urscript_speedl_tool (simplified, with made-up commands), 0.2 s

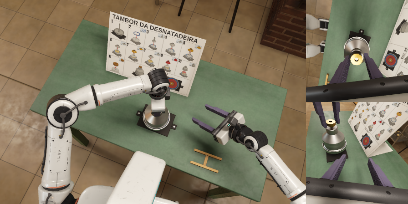R 202 1073 356, -58 58 57, 71 0 71, 70. L 16 1042 372, 0 100 0, -6 0 100, 45. Camera 1210, 0 93 36, 100 0 0

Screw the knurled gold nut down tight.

right: speedl(in_tool([0.000, 0.000, 0.000, 0.00, 0.00, 0.00]), a=5)
right: rq_move(116)
left: speedl(in_tool([0.000, 0.000, 0.000, 0.00, 0.00, -0.01]), a=5)
left: rq_move(246)
